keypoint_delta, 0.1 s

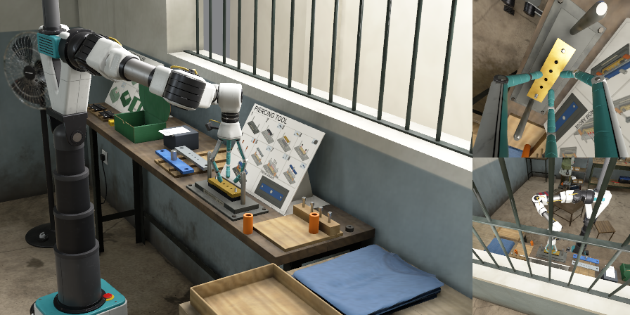R -17 835 2119, -2 100 -1, 85 3 52, 44, tips 0 -28 200, 24 14 200, -25 14 200. Base. Camera 916, 0 34 94, 100 -1 0

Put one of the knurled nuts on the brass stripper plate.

R500500500480499488520501512t500487500i511507500m489507500 B500500500
